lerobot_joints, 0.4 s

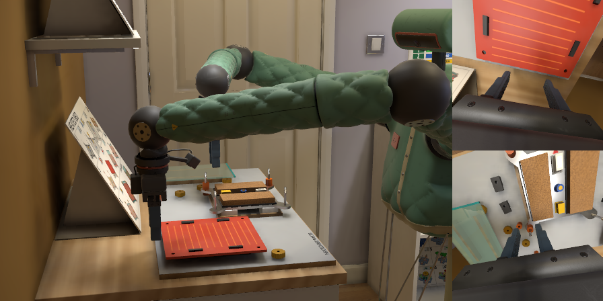R joints 108 19 -95 98 -73 89 -103, 718 101 113, -1 0 -100, -2 100 0, 32. L joints -58 133 52 82 113 -79 27, 885 439 66, 0 0 -100, -2 100 0, 70. Torso joints 486. Base. Camera 899 1602 501, -14 -96 -23, -99 14 -1
{"right_j1.pos": 107.8, "right_j2.pos": 18.8, "right_j3.pos": -95.2, "right_j4.pos": 97.8, "right_j5.pos": -73.2, "right_j6.pos": 88.6, "right_j7.pos": -103.0, "right_grip.pos": 29, "left_j1.pos": -58.4, "left_j2.pos": 132.7, "left_j3.pos": 51.5, "left_j4.pos": 82.2, "left_j5.pos": 112.6, "left_j6.pos": -79.1, "left_j7.pos": 26.9, "left_grip.pos": 64, "t1.pos": 485.6, "forward.pos": 0.0, "left.pos": 0.0, "turn_left.pos": 0.0}

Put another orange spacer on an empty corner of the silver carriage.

{"right_j1.pos": 105.5, "right_j2.pos": 15.5, "right_j3.pos": -96.8, "right_j4.pos": 85.3, "right_j5.pos": -75.3, "right_j6.pos": 88.8, "right_j7.pos": -112.3, "right_grip.pos": 29, "left_j1.pos": -58.4, "left_j2.pos": 132.8, "left_j3.pos": 51.5, "left_j4.pos": 82.2, "left_j5.pos": 112.6, "left_j6.pos": -79.1, "left_j7.pos": 26.9, "left_grip.pos": 64, "t1.pos": 485.1, "forward.pos": 0.0, "left.pos": 0.0, "turn_left.pos": 0.0}
